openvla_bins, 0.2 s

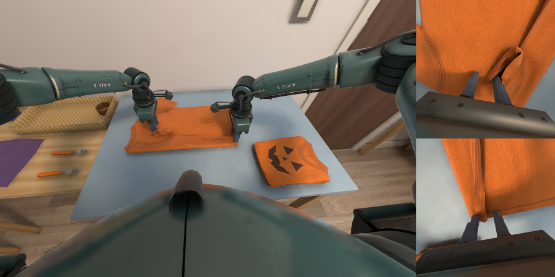R 105 -12 598, 0 61 79, -10 -78 61, 32. L -222 -53 632, 0 62 79, 9 78 -61, 32. Base. Head -6 52. Camera 487, 0 -62 -78

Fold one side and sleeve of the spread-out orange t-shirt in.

128 126 130 128 128 128 106 127 126 130 127 128 127 106 128 128 128 128 128
